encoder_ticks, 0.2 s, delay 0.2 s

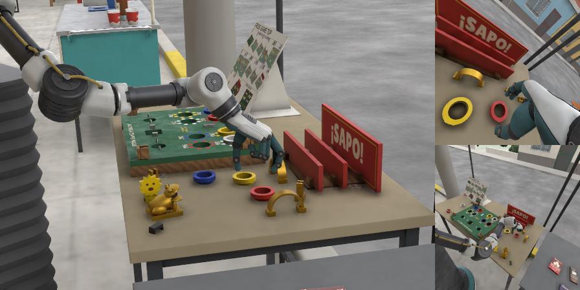R joints 7 50 74 25 -57 43, 428 -644 77, 0 1 -100, 68 -73 -1, 67, tips 15 6 124, 24 88 125, 6 88 125, -10 40 66, -22 39 59. Torso joints 424. Base. Camera -555 -1677 600, 61 73 -31, 76 -65 -4
2127,2615,2893,2337,1396,2533,67,15,6,124,24,88,125,6,88,125,-10,40,66,-22,39,59,424,0,0,2048

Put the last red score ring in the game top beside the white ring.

2178,2602,2813,2352,1434,2451,67,15,6,124,24,88,125,6,88,125,-10,40,66,-21,39,59,424,0,0,2048
